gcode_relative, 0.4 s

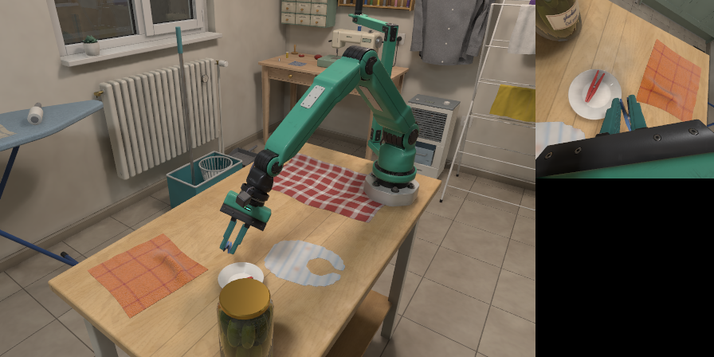R 561 313 89, 48 27 -84, 87 -30 40, 15. Camera 584 1046 673, -14 -87 -48, -99 15 0

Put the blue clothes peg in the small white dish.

G91 G1 X-0.2 Y23.9 Z3.6 A10.2 B8.6 C-18.4 S14.1
